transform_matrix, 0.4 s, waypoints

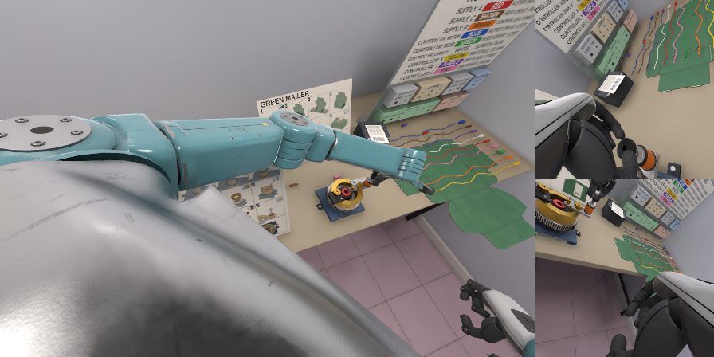R 340 -330 162, 0 0 -100, 98 20 0, 16, tips 16 25 107, 17 69 107, 6 43 74. L 574 -37 149, 1 1 -100, -97 -22 -1, 10, tips 18 -31 106, 17 -67 107, 7 -43 74. Base. Head 39 58. Camera 86 43 673, 41 33 -85, 63 -78 0
right matrix: -0.200 0.980 0.000 0.340 0.980 0.200 -0.003 -0.330 -0.003 -0.001 -1.000 0.162; gripper: 0.016; thumb: 0.016 0.025 0.107; index: 0.017 0.069 0.107; middle: 0.006 0.043 0.074
left matrix: 0.224 -0.974 0.007 0.574 -0.975 -0.224 0.007 -0.037 -0.005 -0.009 -1.000 0.149; gripper: 0.010; thumb: 0.018 -0.031 0.106; index: 0.017 -0.067 0.107; middle: 0.007 -0.043 0.074
base: 0.000 0.000 0.000
head: 0.681 1.017

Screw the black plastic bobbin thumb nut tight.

right matrix: -0.199 0.980 -0.001 0.340 0.980 0.199 -0.004 -0.329 -0.004 -0.002 -1.000 0.162; index: 0.018 0.069 0.107
left matrix: -0.521 -0.854 0.001 0.575 -0.854 0.521 0.007 -0.036 -0.006 0.002 -1.000 0.149; gripper: 0.000; thumb: 0.018 -0.038 0.103; index: 0.019 -0.058 0.105; middle: 0.007 -0.043 0.069
